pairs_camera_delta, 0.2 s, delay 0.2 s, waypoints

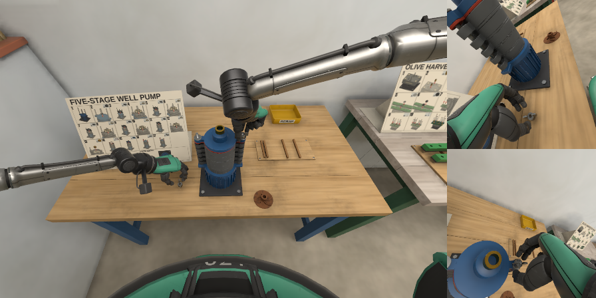R 55 -48 500, 0 63 78, 45 -70 56, 26, tips 15 27 124, 23 67 125, 7 68 125, -10 40 66, -22 39 59. L -178 118 644, 0 63 77, -83 43 -35, 28, tips 15 -25 125, 24 -68 125, 6 -68 125, -10 -40 66, -22 -39 60. Base. Head 0 49. Camera 626, 0 -63 -78

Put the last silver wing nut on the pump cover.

R: position x=+11 y=-26 z=-37 grip=+1 thumb thumb_x=+0 thumb_y=+1 thumb_z=+0 index index_x=+0 index_y=+1 index_z=+1 middle middle_x=+0 middle_y=+0 middle_z=+0 ring ring_x=+0 ring_y=+1 ring_z=+0 little little_x=+0 little_y=+0 little_z=+0 | L: position x=+3 y=+11 z=+16 rotation rx=+0.0 ry=+9.4 rz=+11.8 grip=-1 thumb thumb_x=+0 thumb_y=+0 thumb_z=+0 index index_x=+0 index_y=+0 index_z=+0 ring ring_x=+0 ring_y=-1 ring_z=+0 little little_x=+0 little_y=+0 little_z=+0 | base forward=+0 left=+0 turn_left=+0.0
